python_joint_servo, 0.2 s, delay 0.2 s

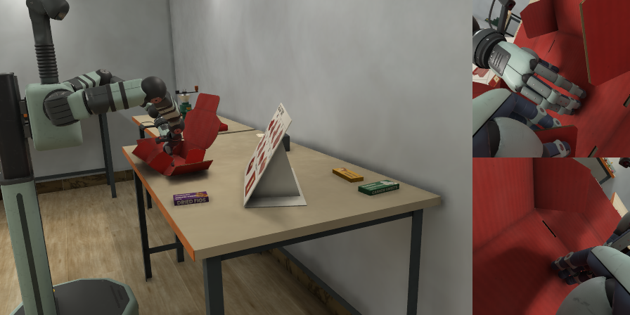R joints 102 17 53 89 18 -21 -98, 480 26 13, 1 3 -100, -1 100 3, 81, tips 15 -10 103, 18 89 104, 1 91 105, -11 90 102. L joints 109 41 47 96 16 -26 -118, 514 124 45, 19 -9 -98, 3 100 -9, 0, tips 11 -33 104, 18 -44 105, 1 -42 105, -11 -41 101. Torso joints 658. Base. Camera -33 -1718 470, 42 87 -25, 90 -44 -5
right.servo_j([1.777, 0.294, 0.932, 1.546, 0.308, -0.364, -1.702])
right.gripper.move(0.081)
right.move_thumb(0.015, -0.010, 0.103)
right.move_index(0.018, 0.089, 0.104)
right.move_middle(0.001, 0.091, 0.105)
right.move_ring(-0.011, 0.090, 0.102)
left.servo_j([1.904, 0.711, 0.827, 1.670, 0.273, -0.452, -2.054])
left.gripper.move(0.000)
left.move_thumb(0.011, -0.033, 0.104)
left.move_index(0.018, -0.044, 0.105)
left.move_middle(0.001, -0.042, 0.105)
left.move_ring(-0.011, -0.041, 0.101)
torso.move(0.658)
base.move(0.000, 0.000, 0.000)

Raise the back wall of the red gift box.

right.servo_j([1.754, 0.290, 0.921, 1.529, 0.305, -0.366, -1.709])
right.gripper.move(0.073)
right.move_thumb(0.013, -0.005, 0.104)
right.move_middle(0.002, 0.085, 0.106)
left.servo_j([1.862, 0.726, 0.814, 1.692, 0.232, -0.409, -2.084])
left.move_thumb(0.017, -0.055, 0.093)
left.move_index(0.016, -0.033, 0.099)
left.move_middle(0.004, -0.033, 0.100)
left.move_ring(-0.011, -0.040, 0.101)
torso.move(0.657)
